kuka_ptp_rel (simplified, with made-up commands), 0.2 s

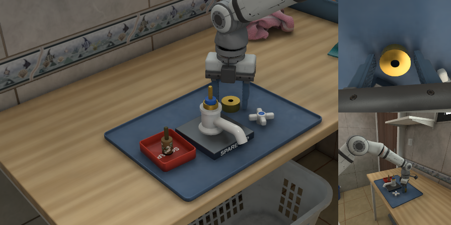R joints 25 43 80 0 57 -127, 633 -267 21, 0 0 -100, -98 -22 0, 57. Torso joints 398. Camera 247 750 698, 40 -74 -54, -89 -45 -6

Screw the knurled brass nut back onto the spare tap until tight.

PTP_REL {A1 -0.01, A2 0.07, A3 -0.04, A4 0.00, A5 0.01, A6 0.01}
GRIP(17.4)
